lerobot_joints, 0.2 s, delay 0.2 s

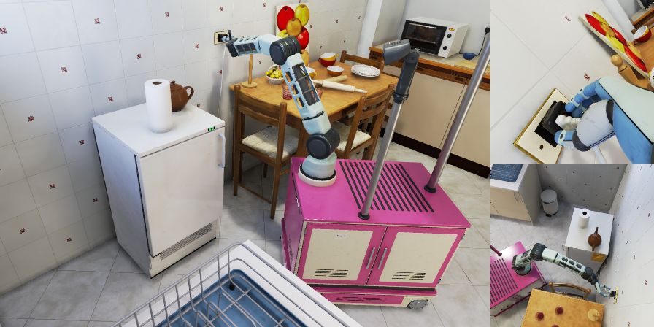R joints 34 30 -20 79 76 -29 26, 773 -770 1123, 71 -70 -8, -70 -72 0, 28, tips 12 19 105, 18 60 105, 3 60 105, -10 60 102, -23 62 92. Camera 667 1381 1606, -2 -84 -54, -100 -1 5
{"j1.pos": 34.2, "j2.pos": 29.7, "j3.pos": -20.3, "j4.pos": 78.7, "j5.pos": 76.1, "j6.pos": -29.1, "j7.pos": 26.1, "grip.pos": 35, "thumb_x.pos": 12.3, "thumb_y.pos": 19.1, "thumb_z.pos": 104.7, "index_x.pos": 17.7, "index_y.pos": 59.9, "index_z.pos": 105.1, "middle_x.pos": 3.4, "middle_y.pos": 59.6, "middle_z.pos": 105.3, "ring_x.pos": -10.4, "ring_y.pos": 60.3, "ring_z.pos": 102.3, "little_x.pos": -23.2, "little_y.pos": 61.6, "little_z.pos": 91.7}

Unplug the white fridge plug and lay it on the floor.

{"j1.pos": 34.6, "j2.pos": 31.0, "j3.pos": -20.2, "j4.pos": 76.9, "j5.pos": 77.2, "j6.pos": -28.8, "j7.pos": 25.2, "grip.pos": 35, "thumb_x.pos": 12.5, "thumb_y.pos": 18.8, "thumb_z.pos": 104.7, "index_x.pos": 17.7, "index_y.pos": 60.0, "index_z.pos": 105.1, "middle_x.pos": 3.4, "middle_y.pos": 59.8, "middle_z.pos": 105.3, "ring_x.pos": -10.5, "ring_y.pos": 60.2, "ring_z.pos": 102.3, "little_x.pos": -23.1, "little_y.pos": 61.5, "little_z.pos": 91.7}
